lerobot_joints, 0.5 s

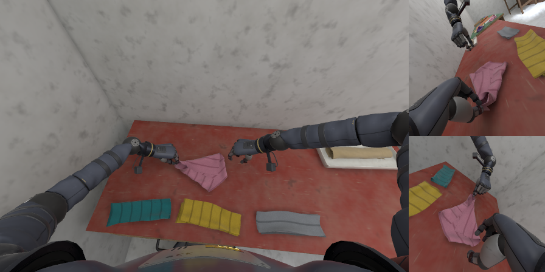R joints 82 42 -132 92 -18 12 84, 467 -146 932, 3 10 -100, 26 96 10, 21, tips 15 21 124, 16 72 125, 6 44 74, -10 40 66, -22 39 59. L joints 27 35 -49 72 97 -51 -81, 483 145 872, 4 -21 -98, -16 96 -21, 0, tips 15 -41 125, 17 -56 126, 7 -45 63, -10 -43 56, -22 -42 50. Torso joints 894. Base. Head 0 54. Camera 123 0 1596, 58 0 -81, 0 -100 0
{"right_j1.pos": 81.8, "right_j2.pos": 41.8, "right_j3.pos": -132.4, "right_j4.pos": 92.1, "right_j5.pos": -18.2, "right_j6.pos": 11.7, "right_j7.pos": 84.0, "right_grip.pos": 22, "right_thumb_x.pos": 14.9, "right_thumb_y.pos": 21.5, "right_thumb_z.pos": 124.1, "right_index_x.pos": 15.5, "right_index_y.pos": 72.1, "right_index_z.pos": 125.3, "right_middle_x.pos": 6.4, "right_middle_y.pos": 43.6, "right_middle_z.pos": 74.2, "right_ring_x.pos": -10.0, "right_ring_y.pos": 40.2, "right_ring_z.pos": 66.1, "right_little_x.pos": -21.6, "right_little_y.pos": 38.7, "right_little_z.pos": 59.3, "left_j1.pos": 26.7, "left_j2.pos": 35.2, "left_j3.pos": -49.3, "left_j4.pos": 72.3, "left_j5.pos": 97.2, "left_j6.pos": -51.3, "left_j7.pos": -81.0, "left_grip.pos": 0, "left_thumb_x.pos": 15.1, "left_thumb_y.pos": -40.7, "left_thumb_z.pos": 124.5, "left_index_x.pos": 17.3, "left_index_y.pos": -55.5, "left_index_z.pos": 125.8, "left_middle_x.pos": 6.6, "left_middle_y.pos": -44.9, "left_middle_z.pos": 62.7, "left_ring_x.pos": -10.2, "left_ring_y.pos": -43.3, "left_ring_z.pos": 55.8, "left_little_x.pos": -21.8, "left_little_y.pos": -41.6, "left_little_z.pos": 50.5, "t1.pos": 893.9, "forward.pos": 0.0, "left.pos": 0.0, "turn_left.pos": 0.0, "pan.pos": 0.0, "tilt.pos": 54.3}

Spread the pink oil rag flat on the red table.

{"right_j1.pos": 80.0, "right_j2.pos": 36.1, "right_j3.pos": -134.1, "right_j4.pos": 92.4, "right_j5.pos": -16.5, "right_j6.pos": 4.3, "right_j7.pos": 86.4, "right_grip.pos": 7, "right_thumb_x.pos": 15.0, "right_thumb_y.pos": 33.9, "right_thumb_z.pos": 122.1, "right_index_x.pos": 15.9, "right_index_y.pos": 59.6, "right_index_z.pos": 123.4, "right_middle_x.pos": 6.4, "right_middle_y.pos": 43.5, "right_middle_z.pos": 72.0, "right_ring_x.pos": -10.0, "right_ring_y.pos": 40.2, "right_ring_z.pos": 64.1, "right_little_x.pos": -20.6, "right_little_y.pos": 39.7, "right_little_z.pos": 58.3, "left_j1.pos": 26.7, "left_j2.pos": 35.2, "left_j3.pos": -49.3, "left_j4.pos": 72.3, "left_j5.pos": 97.2, "left_j6.pos": -51.4, "left_j7.pos": -81.0, "left_grip.pos": 0, "left_thumb_x.pos": 17.8, "left_thumb_y.pos": -65.0, "left_thumb_z.pos": 113.8, "left_index_x.pos": 20.3, "left_index_y.pos": -31.5, "left_index_z.pos": 114.6, "left_middle_x.pos": 6.6, "left_middle_y.pos": -44.4, "left_middle_z.pos": 63.0, "left_ring_x.pos": -10.2, "left_ring_y.pos": -43.0, "left_ring_z.pos": 55.8, "left_little_x.pos": -21.4, "left_little_y.pos": -41.7, "left_little_z.pos": 50.5, "t1.pos": 893.9, "forward.pos": 0.0, "left.pos": 0.0, "turn_left.pos": 0.0, "pan.pos": -0.1, "tilt.pos": 54.3}
